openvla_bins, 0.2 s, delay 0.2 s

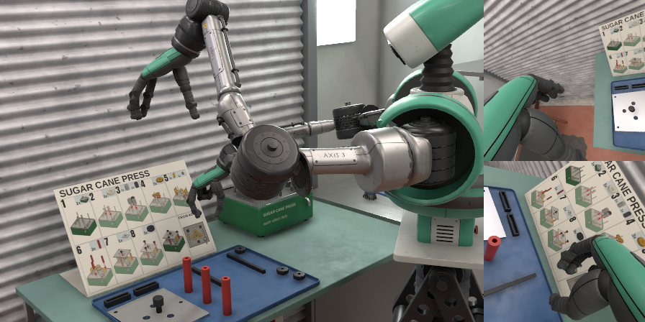R -93 140 1615, 5 96 27, -99 1 15, 37, tips 15 21 124, 24 73 125, 6 73 125, -10 40 66, -21 39 60. L -148 -96 1179, 4 96 26, 94 5 -33, 96, tips 15 12 123, 21 -106 124, 4 -106 125, -13 -107 122, -28 -104 102. Base. Camera 739, -4 -96 -26

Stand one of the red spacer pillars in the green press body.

115 148 103 127 100 120 86 128 130 128 128 127 128 128 127 128 128 128 128 128 128 128 128 128 128 128 128 128 255 128 128 128 128 128 128 128 128 128 128 128 128 128 128 128 128 128 128
